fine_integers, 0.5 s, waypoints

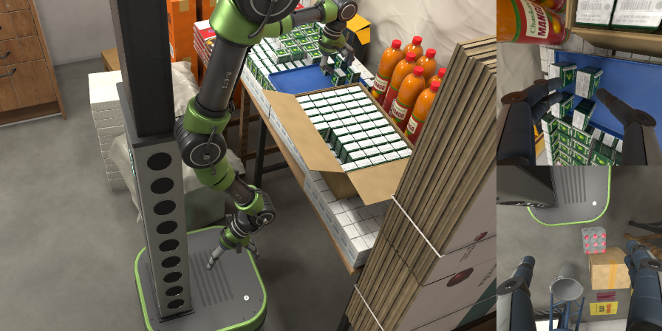R 56 -221 700, 0 0 -100, 100 0 0, 126, tips 0 -75 146, 12 74 147, -12 74 147. L 594 252 991, 45 2 -89, -89 -6 -45, 48, tips 0 33 146, 12 -32 147, -12 -32 147. Base. Camera -231 -987 1976, 26 64 -72, 94 -33 5
5614,-22110,70002,-22231,-22177,-33,12610,0,-7488,14558,1151,7370,14671,-1152,7369,14671,59421,25156,99053,-20165,18942,-4611,4760,0,3287,14569,1151,-3180,14659,-1151,-3186,14673,0,0,0

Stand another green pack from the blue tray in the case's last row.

5658,-22109,69999,-22225,-22170,-34,12610,0,-7483,14560,1152,7362,14675,-1152,7362,14675,59463,25137,95179,-20676,19437,-3818,4706,0,3281,14574,1152,-3191,14652,-1151,-3169,14667,15,2,0
